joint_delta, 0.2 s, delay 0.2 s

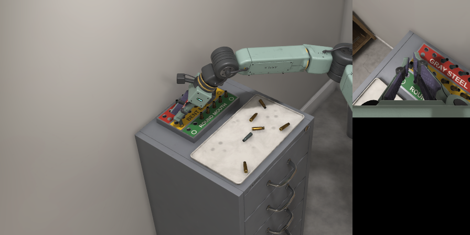R joints 50 87 -79 104 -102 66 18, 841 102 860, 49 36 -79, 61 -80 1, 9. Torso joints 579. Base. Camera -60 950 1998, 54 -50 -68, -74 -66 -10

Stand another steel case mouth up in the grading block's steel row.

R432545454473298576853496 T496 B500500500
